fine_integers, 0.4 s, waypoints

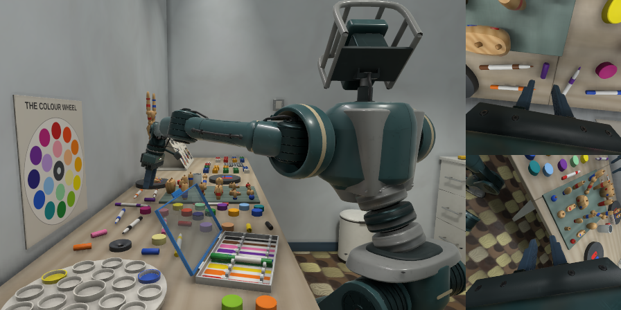R 421 -88 129, 22 52 -83, 61 59 53, 25. L 632 428 69, 13 19 -97, -81 59 1, 35. Base. Camera -514 715 331, 86 -49 -13, -50 -87 1
42063,-8831,12920,10705,27895,9123,2550,63155,42811,6851,-13335,26102,1672,3461,0,0,0

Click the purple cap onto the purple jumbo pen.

42054,-8835,12927,10703,27894,9129,2550,63077,42639,1451,-13120,26844,1166,3461,5,2,-3
